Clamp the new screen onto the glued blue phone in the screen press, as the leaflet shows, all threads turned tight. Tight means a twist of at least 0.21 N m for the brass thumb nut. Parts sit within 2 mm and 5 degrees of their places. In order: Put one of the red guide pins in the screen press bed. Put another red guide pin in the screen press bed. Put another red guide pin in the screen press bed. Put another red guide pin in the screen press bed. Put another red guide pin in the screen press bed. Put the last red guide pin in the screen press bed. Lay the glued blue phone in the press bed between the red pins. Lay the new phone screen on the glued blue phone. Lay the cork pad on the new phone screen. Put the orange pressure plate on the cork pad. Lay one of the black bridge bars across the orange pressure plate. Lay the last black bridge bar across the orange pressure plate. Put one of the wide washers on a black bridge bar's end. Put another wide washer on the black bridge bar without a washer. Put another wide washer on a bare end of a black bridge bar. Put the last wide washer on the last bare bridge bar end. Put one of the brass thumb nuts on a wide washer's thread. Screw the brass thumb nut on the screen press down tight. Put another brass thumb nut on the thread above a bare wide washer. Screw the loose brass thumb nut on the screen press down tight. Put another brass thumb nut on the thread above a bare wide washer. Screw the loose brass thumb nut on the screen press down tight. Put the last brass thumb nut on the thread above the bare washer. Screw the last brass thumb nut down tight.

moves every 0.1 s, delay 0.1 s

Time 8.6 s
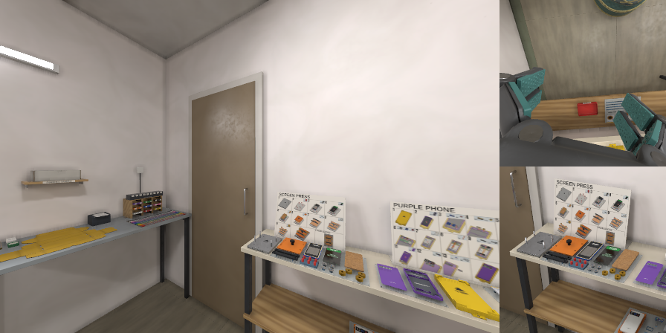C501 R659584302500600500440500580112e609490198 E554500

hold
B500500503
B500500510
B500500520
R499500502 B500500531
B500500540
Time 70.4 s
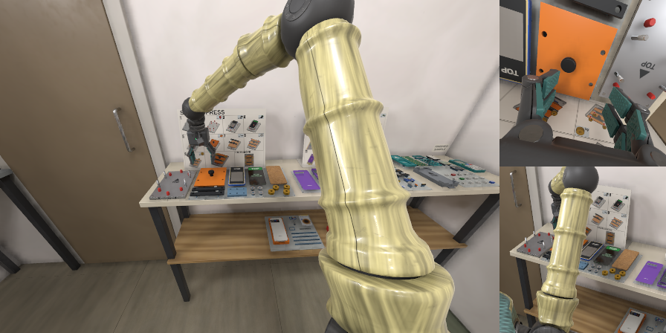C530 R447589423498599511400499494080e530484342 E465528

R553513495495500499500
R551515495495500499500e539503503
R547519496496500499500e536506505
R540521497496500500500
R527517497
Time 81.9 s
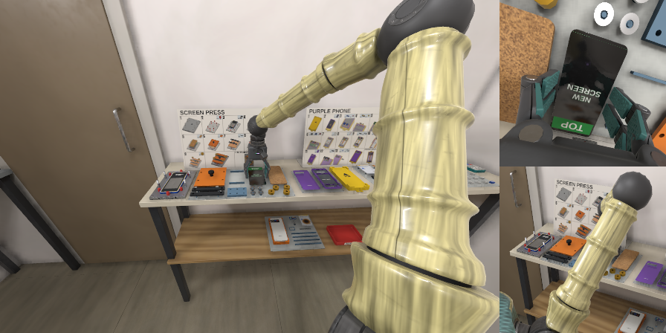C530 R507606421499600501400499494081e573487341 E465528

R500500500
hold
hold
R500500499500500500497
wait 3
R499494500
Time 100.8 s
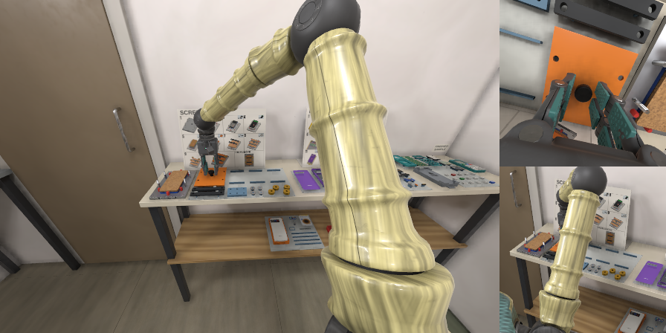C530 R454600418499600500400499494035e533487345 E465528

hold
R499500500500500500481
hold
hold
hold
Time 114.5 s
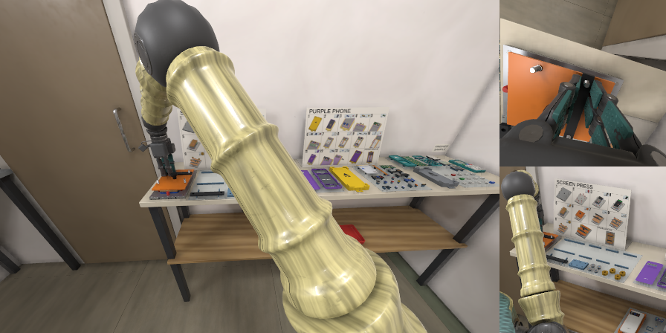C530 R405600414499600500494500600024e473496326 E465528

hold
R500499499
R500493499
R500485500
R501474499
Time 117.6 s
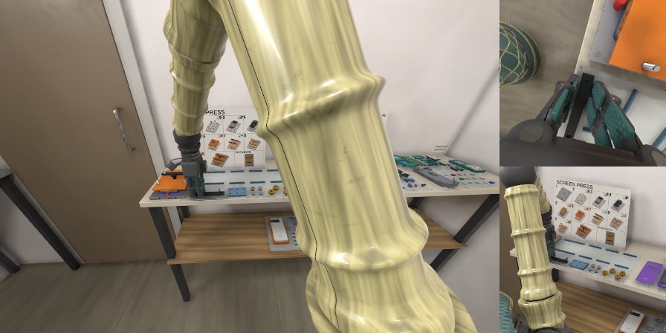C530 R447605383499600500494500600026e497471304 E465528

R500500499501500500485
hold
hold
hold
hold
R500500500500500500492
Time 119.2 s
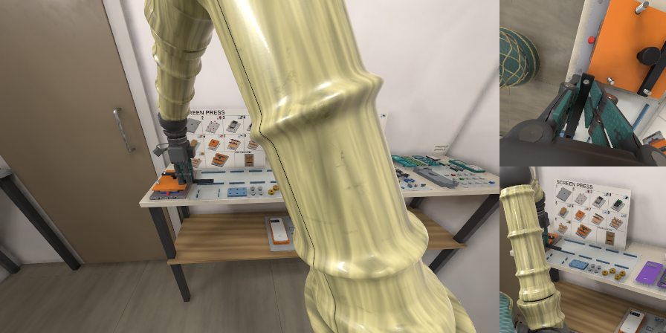C530 R434591387500600501494499600018e494472301 E465528

R455495514
R455498514
R459503513e478519516
R466508510
R479510506
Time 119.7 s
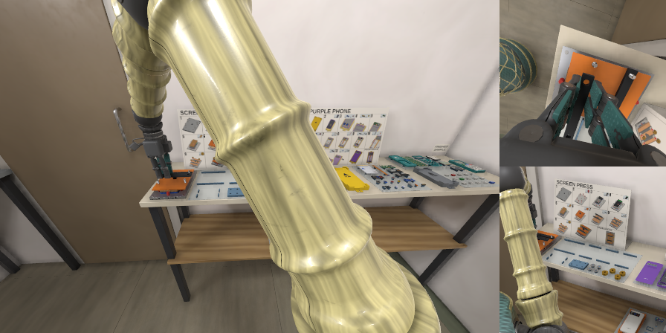C530 R411590394500600500494500600018e480481308 E465528

R490509503
R497505501
hold
hold
hold
R500500500
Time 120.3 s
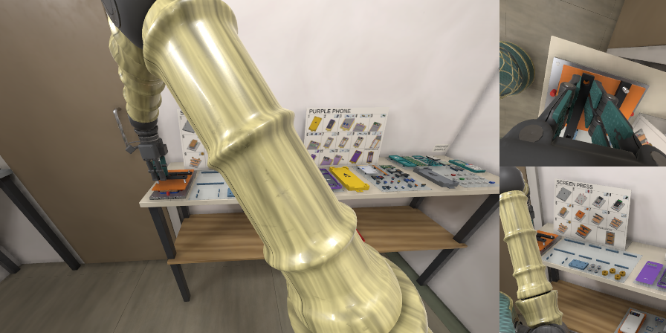C530 R407594396499600501494499600018e476485311 E465528

R500501500
R500503500
R500503500
R500502500
R500502500
hold
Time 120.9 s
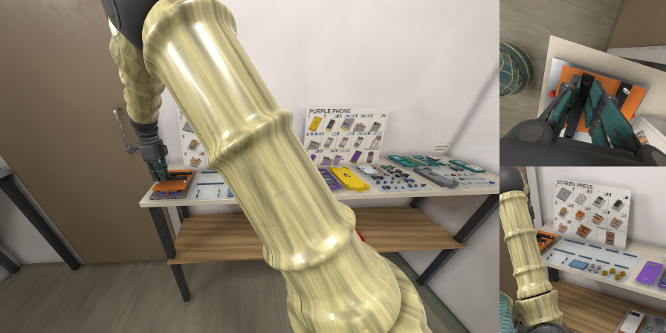C530 R407595396499600501494499600018e476486311 E465528

R499502500
R500502500
R500504499
R500505499
R500505500
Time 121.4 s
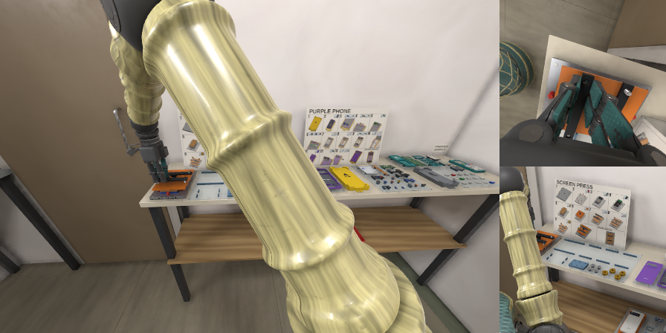C530 R407596396499600501494499600018e475486311 E465528

R500505500
R500505500
R500505500
R500504500
hold
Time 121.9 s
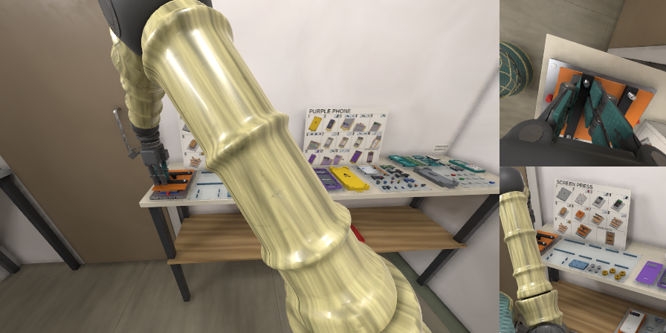C530 R406599396499600501494499600018e474487312 E465528

R500500500
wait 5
R500500499500500501510
R500500499500500501505
R500500500
hold
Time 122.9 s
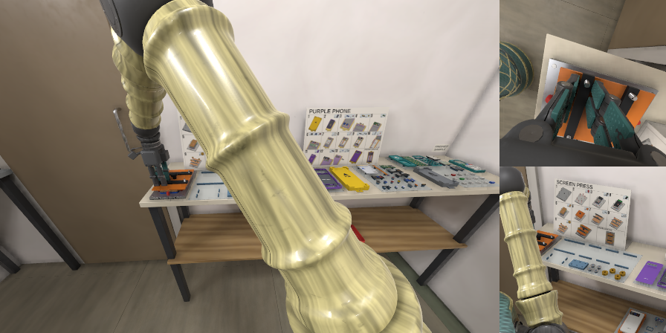C530 R406600396498600501494499600023e475487312 E465528

R500498500
R500492500
R500485500
R501475499
R505469499500499499504
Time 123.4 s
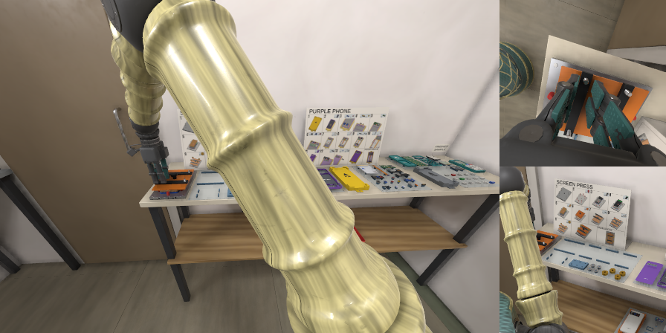C530 R407595396498600501494499600023e476486312 E465528

R515471500500496497500
R527479500500494496500
R539490500500491495500
R547498500501489494500e522486496
R550505500501488493500e521487496
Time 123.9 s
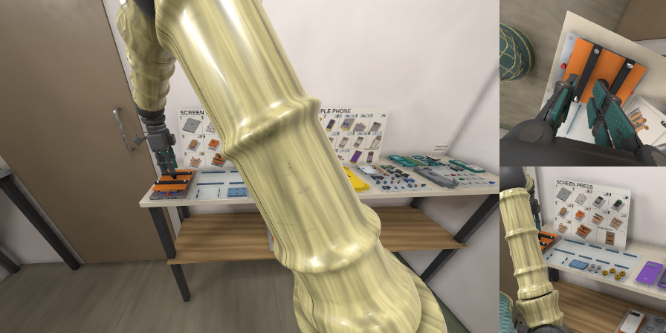C530 R420584396505600502483499598027e483480307 E465528

R551508500501488492500e519488495
R551509500502488492500e518489493
R551509500503489493500
R551510500503489493500
R551511500503488493500
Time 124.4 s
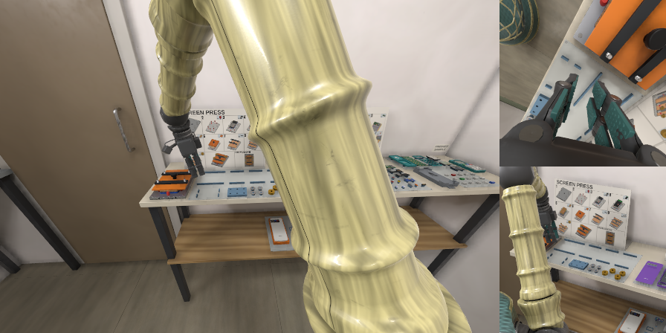C530 R448589396516598508462499592027e494473304 E465528

R550511500503488493500
R550510500503489493500e516492493
R550510500503489493500
R551511500504488494500
R551511500505488494500
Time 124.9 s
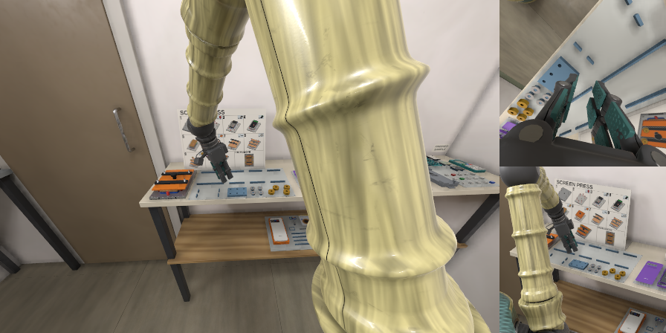C530 R475595397525595518442500581027e503468300 E465528

R550510500505489494500
R548510500504489494500e510494492
R542508500504490495500
R531506500503493497500
R519504500503496498500
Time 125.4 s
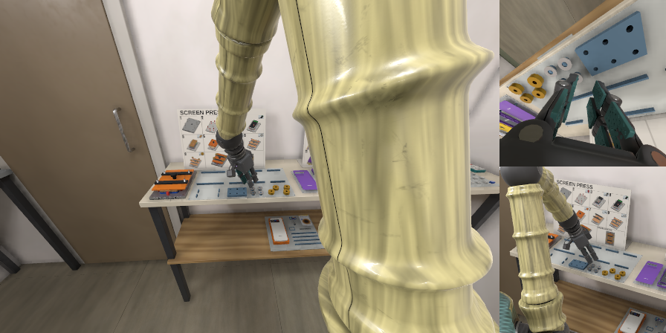C530 R500600397528591531427499568027e509465296 E465528

R509502500
R502500500500499499500
hold
hold
R499502500
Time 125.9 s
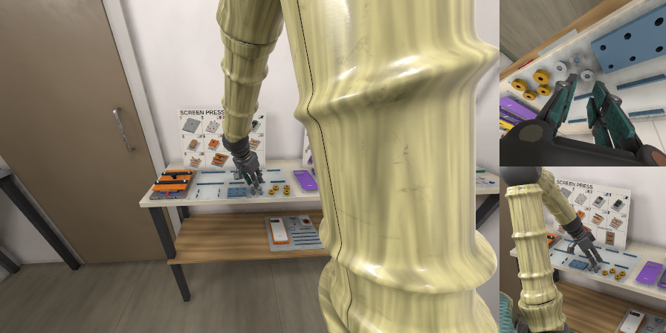C530 R504601397528590533425500566027e509465295 E465528

R499504500
R500506500
R500506499
R500505499
R500504500
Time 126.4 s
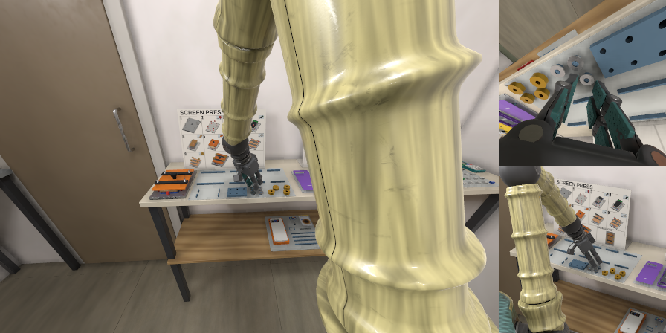C530 R504603397528590533425500566027e507465296 E465528

R500502500
hold
R500499499501500500488
hold
R500500500500500500500
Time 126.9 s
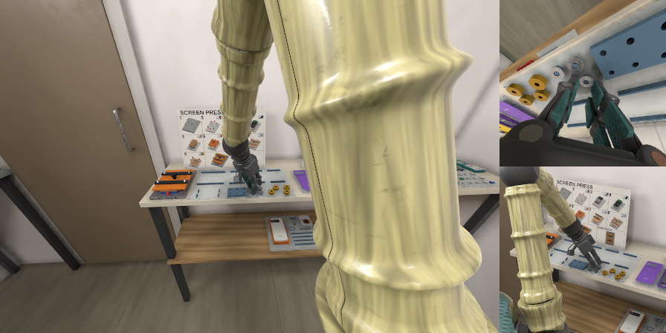C530 R504604397528590533425499566021e506466296 E465528

hold
R500500500500500500493
hold
hold
R499494500
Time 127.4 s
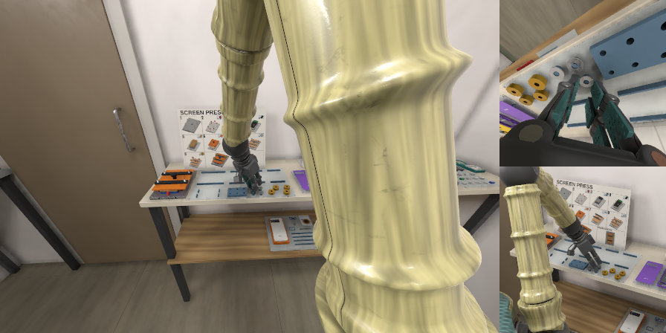C530 R504604397528590533425499566021e506466296 E465528

R497487500500501500500
R489481501500503500500e506496494
R478479504500505500500
R463482507500508500500
R452489508500511500500
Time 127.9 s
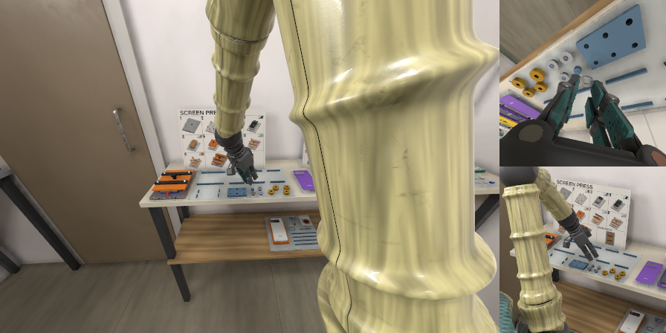C530 R497596398530590532429499570021e507465293 E465528

R447493509500512500500
R446494510500512500500e466517510
R447494510500511500500
R446494510500512501500
R445494509500512501500e475518517
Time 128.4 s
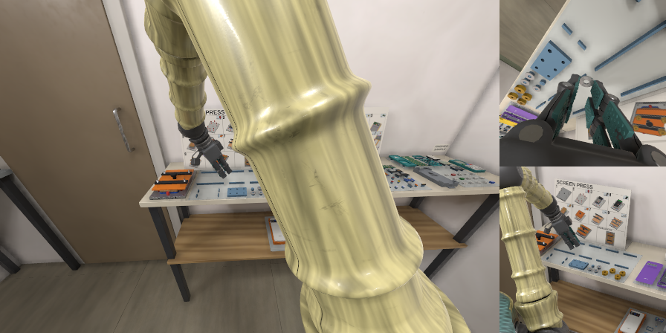C530 R468592403537590524446500584021e489473296 E465528

R446494509500512500500e482517523
R447495510500512500500e486518527
R446495510500512500500e486521528
R446495509500512500500e481524525
R447495509501512501500e483526529
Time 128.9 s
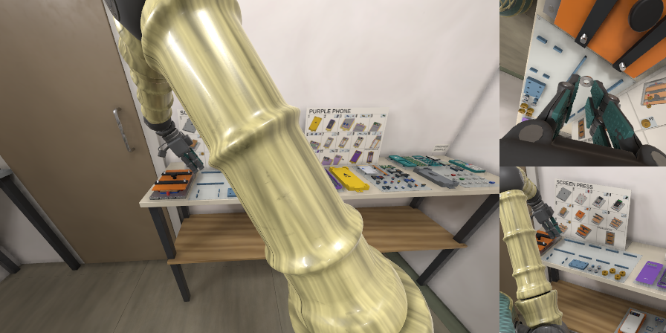C530 R438589408541590514467500594021e477483309 E465528

R447497510501512501500e480530529
R447501510500512500500e473537525
R450508509500511500500
R456512507501509500500
R470512505501506500500
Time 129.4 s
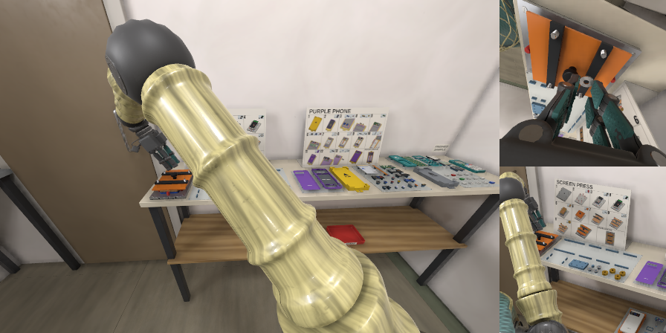C530 R410590412544590505489500599021e464502323 E465528

R483510503500504501500
R493505502
hold
hold
hold
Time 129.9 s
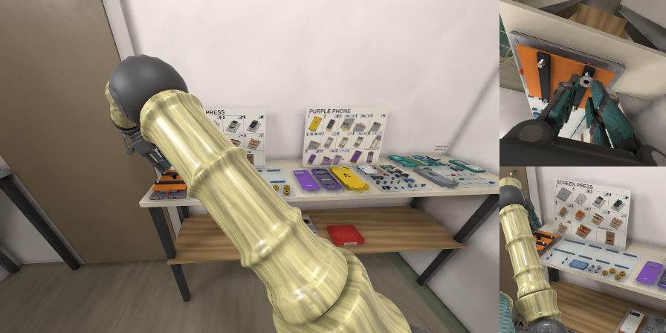C530 R404593414543590503494500600021e458511327 E465528

hold
R500501500
R500502500500500501500
R500503500
R500502499
R500502499
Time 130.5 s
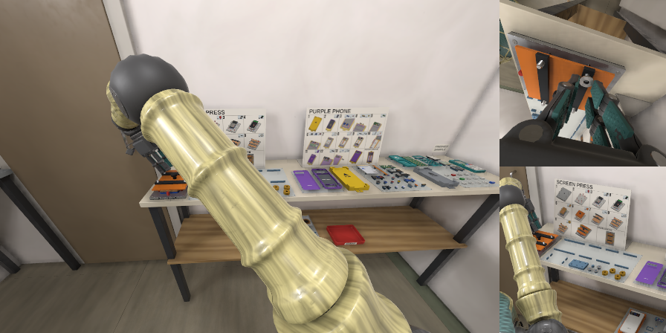C530 R404594414542591503494500600021e458511327 E465528

R500502500
R500502500
R500502500
R500503499
R500505500
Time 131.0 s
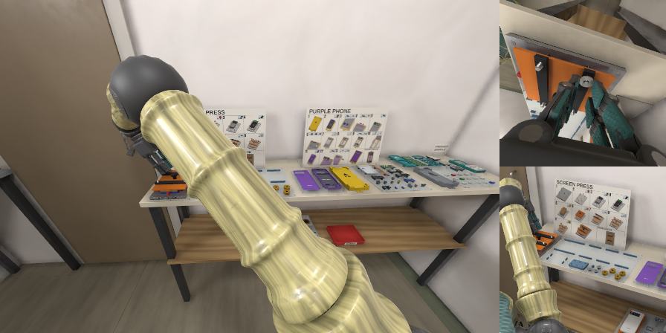C530 R404595414542591503494500600021e458511327 E465528

R500506500
R500505500
hold
R500499500
hold
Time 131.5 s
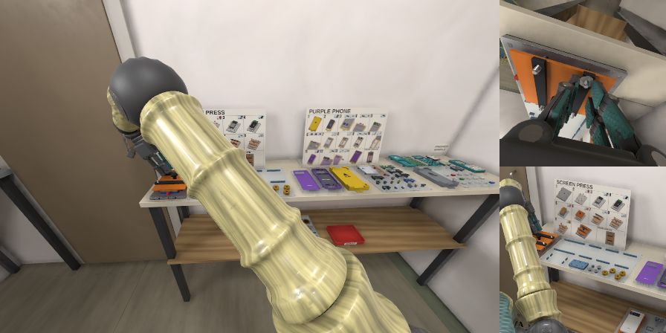C530 R403597414542591503494500600021e458512327 E465528

hold
R500500499
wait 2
R500500500500500500510
R500500500500500500505
hold
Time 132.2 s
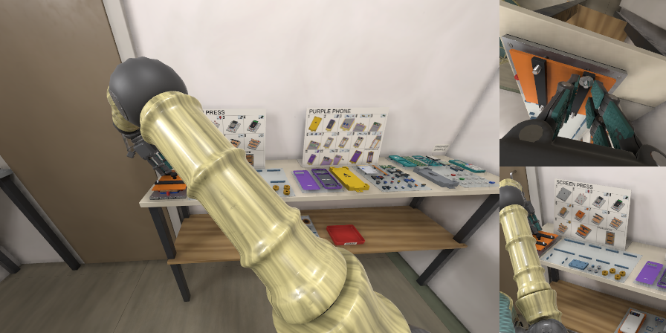C530 R403597414542591503494500600029e458512327 E465528

hold
R501497499
R502492499e505495501
R507485498500498500500e513488503
R517479497500496500500e521477499
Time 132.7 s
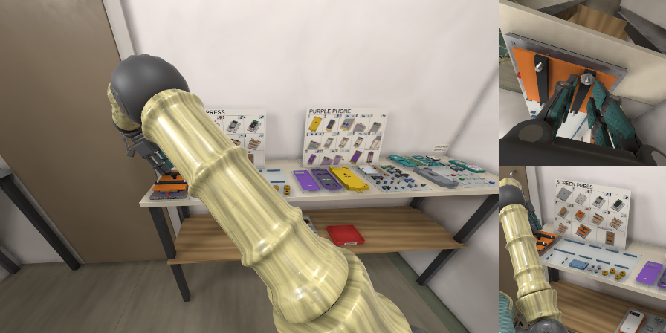C530 R404595413542591503493500600026e459511327 E465528

R528477494500494500500e525468491
R538482491500492500500e528462483
R547490489500491500500e531461480
R550499488500490500500e533464481
R551504488500490499500e533468483
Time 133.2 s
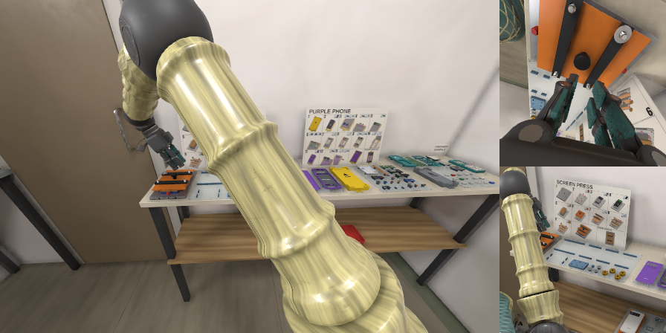C530 R423587409541591509480499598026e472494321 E465528

R551507488500490499500
R551508488500489500500
R551507488499489500500
R551507488499490499500e534478489
R551508489500490499500e530480485
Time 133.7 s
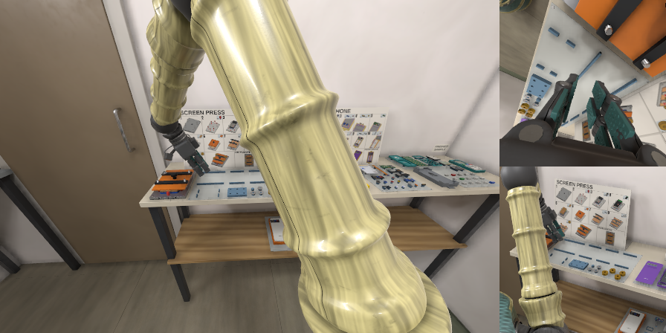C530 R451591403539590517460499592026e490478312 E465528

R550508489500490500500e526482482
R549507487500490500500e528484484
R551507488500490500500e532484487
R552508488500489499500e533486488
R550508488500490499500e533488489
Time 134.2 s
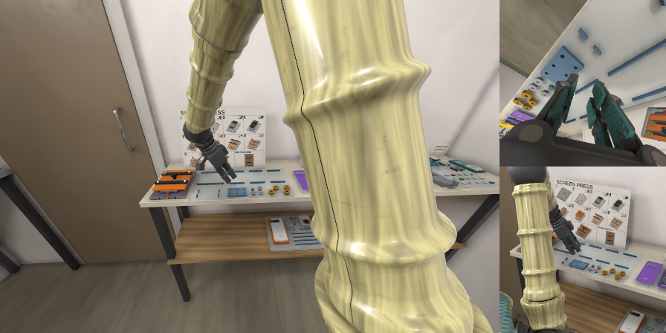C530 R479596397535590525443499582026e507468304 E465528

R549508488500490499500
R550507488500490500500
R548507489500490500500
R542506490500491500500e529493491
R530504493500494499500e521496494
